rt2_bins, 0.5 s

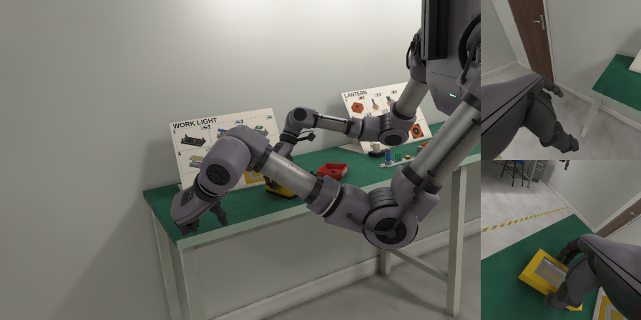R 481 -391 46, -1 -1 -100, 67 75 -1, 69, tips 15 3 124, 24 87 125, 5 87 125, -12 42 59, -27 39 54. L 607 135 143, -3 -51 -86, -100 -3 5, 58, tips 15 3 124, 25 -95 126, 5 -44 74, -11 -40 66, -27 -38 59. Base. Camera 337 881 493, 21 -94 -27, -98 -19 -10

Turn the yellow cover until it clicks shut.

0 110 134 192 127 127 128 16 128 123 128 129 135 128 128 136 128 128 127 132 128 128 131 128 128 128 128 128 128 101 128 128 128 128 128 128 128 128 128 128 128 128 128 128 128 128 128 128
